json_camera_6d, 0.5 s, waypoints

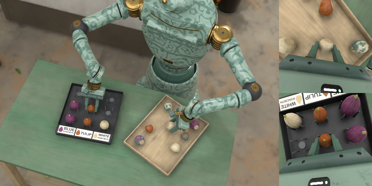R -244 78 1962, -15 88 46, -98 -19 4, 38. L 162 164 1919, -46 45 77, 7 -84 54, 43. Base. Camera 1739, 3 -53 -85
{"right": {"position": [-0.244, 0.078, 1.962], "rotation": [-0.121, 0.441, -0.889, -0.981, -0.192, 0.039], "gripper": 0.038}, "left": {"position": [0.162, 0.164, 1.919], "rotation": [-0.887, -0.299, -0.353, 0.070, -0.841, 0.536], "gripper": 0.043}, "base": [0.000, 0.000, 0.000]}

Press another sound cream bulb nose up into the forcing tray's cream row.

{"right": {"position": [-0.244, 0.074, 1.955], "rotation": [-0.133, 0.461, -0.878, -0.981, -0.189, 0.049], "gripper": 0.053}, "left": {"position": [0.156, 0.142, 1.888], "rotation": [-0.887, -0.288, -0.360, 0.059, -0.845, 0.531], "gripper": 0.036}, "base": [0.000, 0.000, 0.000]}
